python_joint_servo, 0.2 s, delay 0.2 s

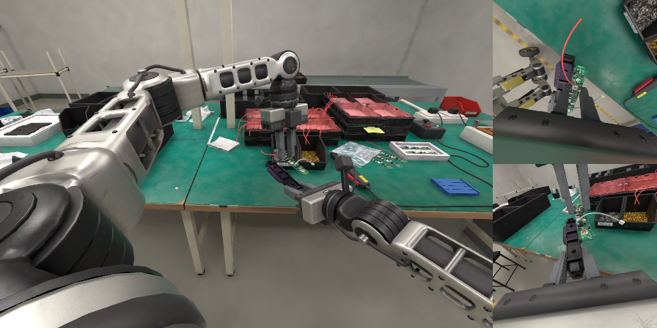R joints 70 0 -88 80 -127 21 19, 449 266 861, 26 89 -37, 96 -28 0, 27. L joints 99 56 -92 75 107 -96 94, 495 335 914, -6 -23 -97, 96 -28 1, 20. Torso joints 299. Camera 100 65 1191, 57 61 -56, 73 -68 0
right.servo_j([1.226, -0.006, -1.542, 1.400, -2.224, 0.365, 0.337])
right.gripper.move(0.027)
left.servo_j([1.732, 0.974, -1.604, 1.302, 1.875, -1.670, 1.649])
left.gripper.move(0.020)
torso.move(0.299)

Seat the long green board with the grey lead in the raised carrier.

right.servo_j([1.225, -0.006, -1.541, 1.400, -2.226, 0.366, 0.338])
right.gripper.move(0.000)
left.servo_j([1.716, 1.057, -1.608, 1.462, 1.843, -1.640, 1.717])
left.gripper.move(0.000)
